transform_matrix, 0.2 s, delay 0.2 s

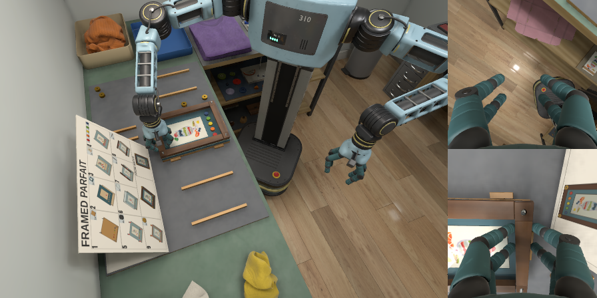R 526 -324 834, -1 -1 -100, 73 -69 0, 24, tips 18 -18 131, 19 22 131, -19 21 131, -19 -19 131. L 403 313 904, 24 -4 -97, -17 -99 0, 55, tips 19 35 131, 19 -35 131, -19 -35 131, -19 35 131. Base. Camera 908 134 1636, -49 -24 -84, -43 90 -1
right matrix: 0.687 0.727 -0.006 0.526 0.727 -0.687 -0.010 -0.324 -0.011 0.003 -1.000 0.834; gripper: 0.024; thumb: 0.018 -0.018 0.131; index: 0.019 0.022 0.131; middle: -0.019 0.021 0.131; ring: -0.019 -0.019 0.131
left matrix: 0.956 -0.166 0.240 0.403 -0.160 -0.986 -0.042 0.313 0.244 0.001 -0.970 0.904; gripper: 0.055; thumb: 0.019 0.035 0.131; index: 0.019 -0.035 0.131; middle: -0.019 -0.035 0.131; ring: -0.019 0.035 0.131
base: 0.000 0.000 0.000

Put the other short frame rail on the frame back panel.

right matrix: 0.687 0.727 -0.007 0.526 0.727 -0.687 -0.010 -0.324 -0.012 0.002 -1.000 0.834; gripper: 0.039; thumb: 0.018 -0.028 0.131; index: 0.019 0.027 0.131; middle: -0.019 0.027 0.131; ring: -0.019 -0.028 0.131
left matrix: 0.956 -0.166 0.240 0.403 -0.160 -0.986 -0.041 0.313 0.244 0.000 -0.970 0.904; thumb: 0.019 0.036 0.131; index: 0.019 -0.036 0.131; middle: -0.019 -0.036 0.131; ring: -0.019 0.036 0.131
